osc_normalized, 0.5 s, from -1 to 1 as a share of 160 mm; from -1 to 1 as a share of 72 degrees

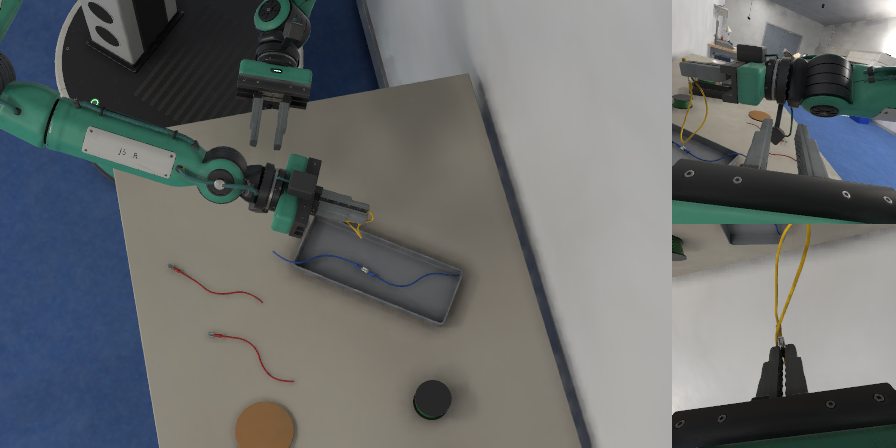R 690 -400 184, 92 35 -16, -36 93 -10, 4. L 505 -369 170, 45 -89 3, -89 -44 10, 25. Camera 946 -980 1703, -17 33 -93, 84 53 4

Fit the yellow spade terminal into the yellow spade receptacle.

[0.330, 0.084, -0.235, -0.121, 0.407, -0.273, 1.00, 0.000, 0.000, 0.000, 0.000, 0.000, 0.000, 0.54]
